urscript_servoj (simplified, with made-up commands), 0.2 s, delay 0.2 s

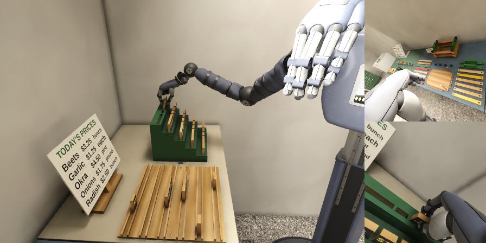R joints -26 44 78 80 45 -65 -15, 189 -841 235, 7 -21 -98, 64 -74 21, 7, tips 15 35 124, 24 57 125, 7 57 125, -10 43 56, -22 42 51. L joints 118 7 -81 87 81 -97 79, 504 -68 536, 0 0 -100, -100 0 0, 96, tips 15 12 123, 21 -106 124, 4 -106 125, -13 -107 122, -28 -104 102. Torso joints 803. Base. Camera 900 53 633, -62 -67 -41, -72 69 -3
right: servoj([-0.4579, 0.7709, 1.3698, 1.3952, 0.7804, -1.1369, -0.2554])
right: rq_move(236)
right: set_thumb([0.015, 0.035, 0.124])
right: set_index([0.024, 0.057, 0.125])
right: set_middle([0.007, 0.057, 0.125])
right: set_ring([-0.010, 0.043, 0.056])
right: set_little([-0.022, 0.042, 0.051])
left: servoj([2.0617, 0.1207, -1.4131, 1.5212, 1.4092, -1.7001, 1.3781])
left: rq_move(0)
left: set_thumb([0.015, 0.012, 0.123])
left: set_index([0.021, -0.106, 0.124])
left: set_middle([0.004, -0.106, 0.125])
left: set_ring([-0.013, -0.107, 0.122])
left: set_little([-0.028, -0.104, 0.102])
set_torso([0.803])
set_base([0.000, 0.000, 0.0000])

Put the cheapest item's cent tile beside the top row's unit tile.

right: servoj([-0.4536, 0.8582, 1.3568, 1.2538, 0.8319, -1.2022, -0.2736])
right: rq_move(255)
right: set_thumb([0.017, 0.048, 0.120])
right: set_index([0.022, 0.049, 0.123])
right: set_middle([0.006, 0.051, 0.122])
right: set_little([-0.021, 0.041, 0.051])
left: servoj([2.0623, 0.1209, -1.4126, 1.5216, 1.4098, -1.7010, 1.3783])
set_base([0.000, 0.000, 0.0002])
